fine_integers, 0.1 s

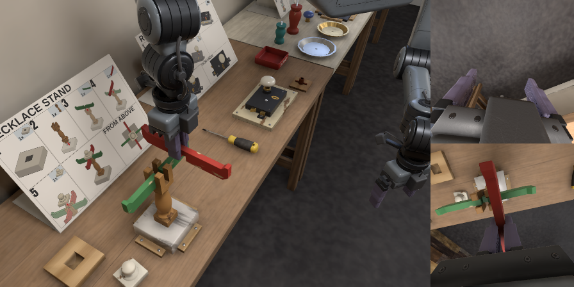R 251 -548 1041, 0 1 -100, -61 79 1, 13. L 391 -37 835, 0 0 -100, 0 -100 0, 94. Base. Camera 776 -645 1580, -67 23 -70, 33 95 0
25087,-54824,104074,10127,-29721,-154,1340,39058,-3664,83468,-31411,1,-20,9400,0,0,0

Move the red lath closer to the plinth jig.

27317,-56641,102974,10625,-29489,-45,617,39023,-3654,83451,-31416,1,0,9400,-9,11,-1
